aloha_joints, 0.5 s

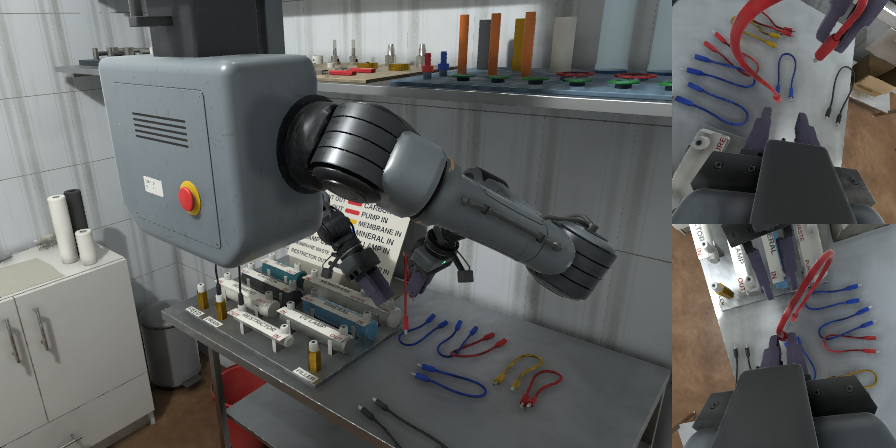R joints 50 39 -64 106 -72 -16 57, 430 -75 1064, 4 44 -89, 100 -9 0, 12. L joints 26 27 -39 88 -67 -12 33, 443 26 1002, 2 -73 -68, -98 -16 14, 36. Torso joints 623. Base. Camera -458 -658 1615, 69 63 -35, 67 -74 -3
[0.445, 0.475, -0.679, 1.542, -1.173, -0.213, 0.580, 0.38, 0.873, 0.687, -1.116, 1.854, -1.255, -0.285, 0.990, 0.13, 0.623, 0.000, 0.000, 0.000]

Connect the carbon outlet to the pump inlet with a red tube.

[0.569, 0.297, -0.784, 1.156, -1.169, -0.152, 0.480, 0.00, 0.873, 0.687, -1.115, 1.854, -1.254, -0.284, 0.989, 0.00, 0.623, 0.000, 0.000, 0.000]
